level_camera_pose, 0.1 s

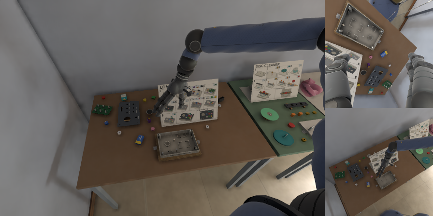R 37 619 562, -29 94 -20, -75 -35 -57, 152, tips 0 -92 177, 15 90 178, -15 90 178. Base. Camera 922, 0 74 67, 100 0 0
R509655391471594480425465443152t500500500i500500500m500500500 B500500500

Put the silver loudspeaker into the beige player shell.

R510654392476595482425470441152
